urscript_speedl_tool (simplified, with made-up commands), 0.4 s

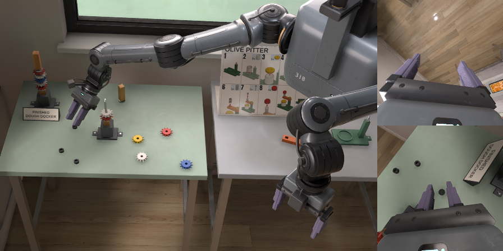R -336 1346 1309, -45 77 -45, -70 0 71, 33. L 307 929 632, 0 100 0, 72 0 -69, 94. Base. Camera 1390, 5 72 70, 100 -7 0

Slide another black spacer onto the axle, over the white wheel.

right: speedl(in_tool([-0.035, -0.001, 0.051, 0.00, 0.00, 0.00]), a=5)
right: rq_move(166)
left: speedl(in_tool([0.000, 0.000, 0.000, 0.00, 0.00, 0.00]), a=5)
left: rq_move(0)
set_base([0.000, 0.000, 0.000])
